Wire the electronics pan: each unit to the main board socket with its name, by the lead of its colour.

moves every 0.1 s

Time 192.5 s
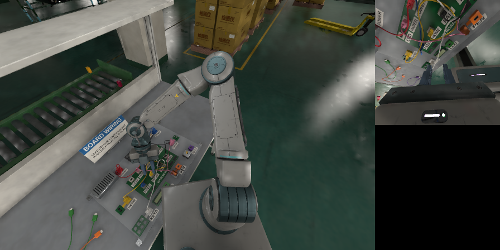C553 R458665302507589456599500516027e529568348

B500500570
B500500574
B500500577
B500500580
B500500582
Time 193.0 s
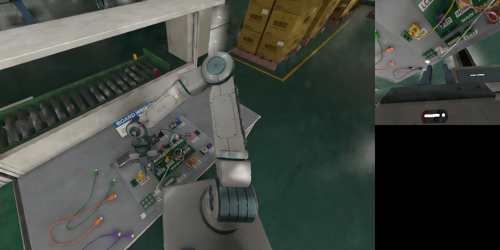C553 R458665302507589456599500516027e530568348

B500500582
B500500581
B500500580
B500500577
B500500573
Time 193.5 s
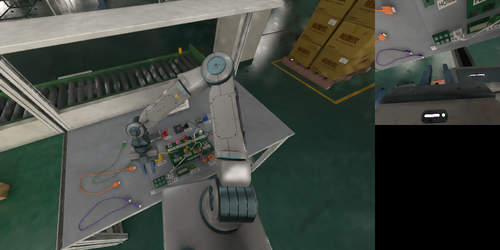C553 R458665302507589456599500516027e529568348

B500500568
B500500562
B500500556
B500500548
B500500540
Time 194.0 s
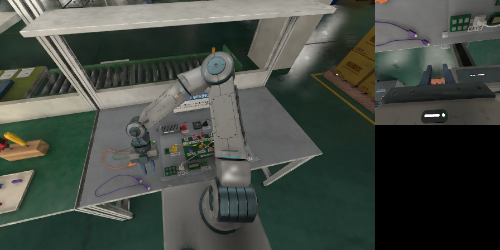C553 R458665302507589456599500516027e527568348

B500500532
B500500524
B500500515
R500499501500501500500
hold
